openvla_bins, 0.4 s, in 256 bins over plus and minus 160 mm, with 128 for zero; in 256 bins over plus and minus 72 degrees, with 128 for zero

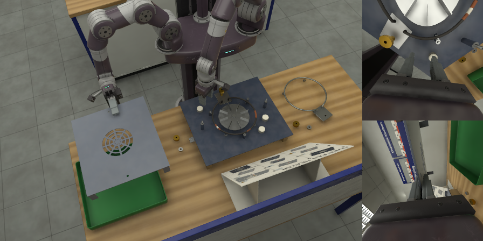R -266 -30 1272, 33 77 -55, 9 55 83, 8. L 111 -98 1385, 6 51 86, -61 71 -37, 42. Base. Camera 1277, -7 -51 -86

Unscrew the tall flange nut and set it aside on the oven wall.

128 128 128 128 128 128 0 171 93 135 131 153 171 113 128 128 128
